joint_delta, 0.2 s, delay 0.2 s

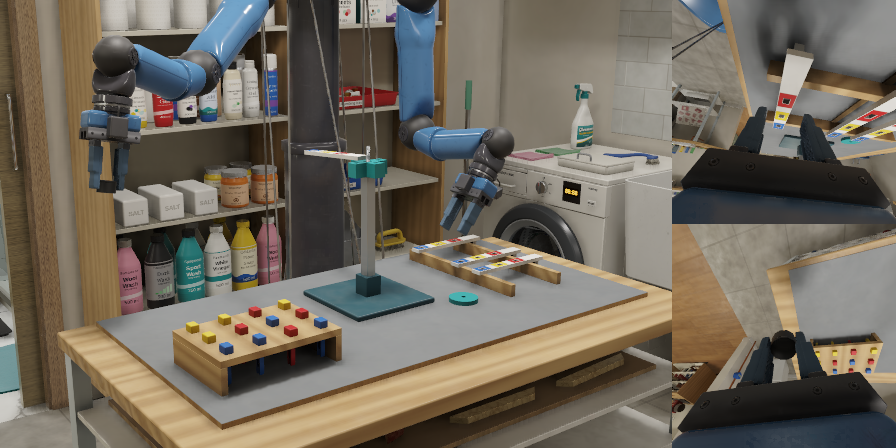R joints 38 57 50 0 -92 -51, 632 -641 282, 21 -16 -97, -20 96 -20, 33. L joints 11 -4 104 35 -96 -81, 438 154 79, 15 -56 -82, 97 26 0, 48. Torso joints 825. Base. Camera 2213 -791 612, -91 33 -26, 35 94 0

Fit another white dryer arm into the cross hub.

R500500500500500500488 L498500494497507497500 B500500500
